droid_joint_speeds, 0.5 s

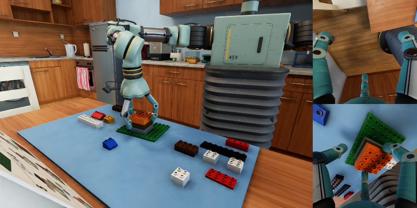R joints 96 59 -107 103 -114 99 22, 442 -345 818, -13 2 -99, -98 16 13, 84, tips 0 -50 146, 44 25 147, -44 25 146. L joints 112 50 -96 95 -118 124 -87, 496 301 1010, 0 0 -100, 0 -100 0, 142, tips 0 82 147, 71 -41 147, -71 -41 147. Torso joints 277. Base. Camera 945 -98 1050, -90 -32 -31, -34 94 0

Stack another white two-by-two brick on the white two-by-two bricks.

[0.21, -0.06, 0.00, -0.01, 0.05, 0.17, -0.38, 0.48, 0.000, 0.015, 0.000, -0.016, -0.008, 0.000, 0.015, -0.008, 0.000, 0.00, 0.00, 0.00, 0.00, 0.00, 0.00, 0.00, 0.00, 0.000, 0.000, 0.000, 0.000, 0.000, 0.000, 0.000, 0.000, 0.000, 0.000, 0.000, 0.000, 0.000]
